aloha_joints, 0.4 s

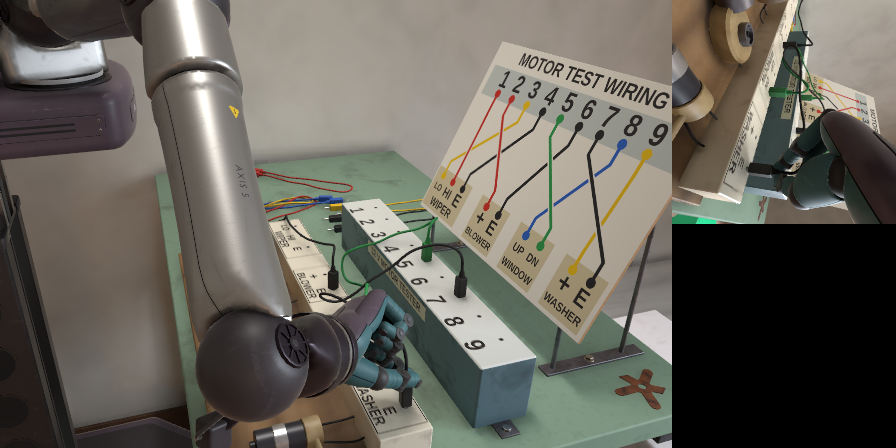R joints 66 87 -28 45 -98 -99 -16, 373 -504 94, 76 -8 -65, 19 97 11, 0, tips 11 41 123, 16 53 126, 6 44 64, -10 41 57, -22 41 52. Torso joints 799. Base. Camera 148 -930 489, 30 85 -43, 94 -33 0
[1.150, 1.516, -0.480, 0.791, -1.712, -1.728, -0.280, 0.00, 0.011, 0.041, 0.123, 0.016, 0.053, 0.126, 0.006, 0.044, 0.064, -0.010, 0.041, 0.057, -0.022, 0.041, 0.052, 0.799, 0.000, 0.000, 0.000]

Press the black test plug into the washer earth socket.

[1.155, 1.544, -0.479, 0.769, -1.711, -1.716, -0.280, 0.00, 0.017, 0.057, 0.118, 0.020, 0.034, 0.118, 0.006, 0.045, 0.063, -0.010, 0.043, 0.056, -0.022, 0.042, 0.051, 0.799, 0.000, 0.000, 0.000]
